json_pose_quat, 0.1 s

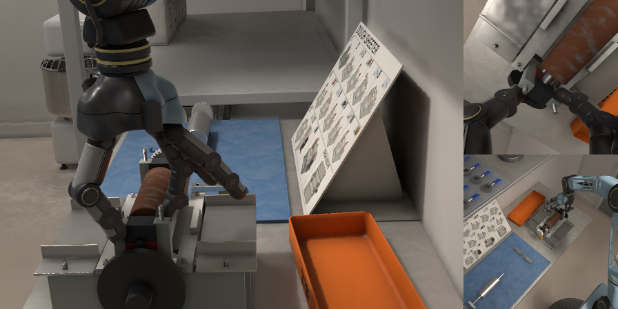R 689 -386 166, 1 1 -100, 76 65 1, 40, tips 0 -33 176, 30 120 162, 0 30 178, -30 120 161. Camera 892 -1083 503, -12 93 -35, 99 12 -4
{"arm": {"position": [0.689, -0.386, 0.166], "rotation": [0.001, 0.416, 0.909, 0.005], "gripper": 0.040, "thumb": [0.000, -0.033, 0.176], "index": [0.030, 0.120, 0.162], "middle": [0.000, 0.030, 0.178], "ring": [-0.030, 0.120, 0.161]}}

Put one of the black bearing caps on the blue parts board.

{"arm": {"position": [0.689, -0.387, 0.176], "gripper": 0.025, "thumb": [0.000, -0.025, 0.174], "index": [0.030, 0.111, 0.168], "middle": [0.000, 0.018, 0.175], "ring": [-0.030, 0.112, 0.167]}}
